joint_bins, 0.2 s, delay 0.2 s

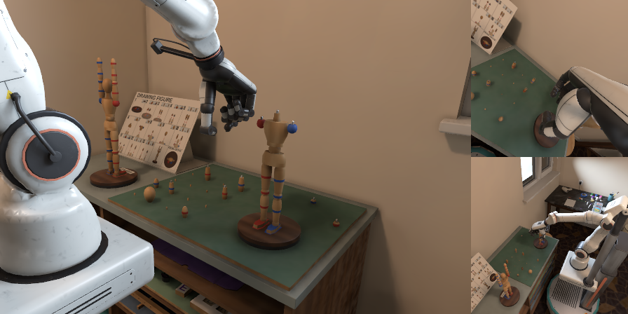R joints 8 -22 137 6 34 -31, 485 -11 249, 1 0 -100, 100 6 1, 26, tips 23 34 154, 23 99 156, 9 62 105, -14 57 94, -30 55 84. Torso joints 461. Base. Camera -158 -517 435, 78 56 -29, 59 -81 4

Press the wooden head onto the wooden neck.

106 129 135 76 122 207 49 128 128 128 128 128 128 128 128 128 128 128 128 128 128 128 128 128 128 128
